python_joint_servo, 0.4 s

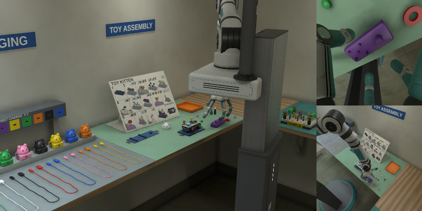R joints 66 61 101 0 17 124, 256 -444 66, 0 0 -100, -99 16 0, 80, tips 0 -48 146, 113 -37 129, 28 39 146, -28 39 146, -105 -34 136. Torso joints 871. Base. Camera -467 1634 811, 45 -84 -30, -88 -48 0
arm.servo_j([1.154, 1.070, 1.770, -0.006, 0.305, 2.157])
arm.gripper.move(0.080)
arm.move_thumb(0.000, -0.048, 0.146)
arm.move_index(0.113, -0.037, 0.129)
arm.move_middle(0.028, 0.039, 0.146)
arm.move_ring(-0.028, 0.039, 0.146)
arm.move_little(-0.105, -0.034, 0.136)
torso.move(0.871)
base.move(0.000, 0.000, 0.000)

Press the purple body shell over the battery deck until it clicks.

arm.servo_j([1.154, 1.136, 1.736, -0.005, 0.266, 2.133])
arm.gripper.move(0.070)
arm.move_thumb(0.000, -0.042, 0.146)
arm.move_index(0.113, -0.036, 0.129)
arm.move_middle(0.025, 0.035, 0.146)
arm.move_ring(-0.024, 0.034, 0.147)
arm.move_little(-0.113, -0.036, 0.129)
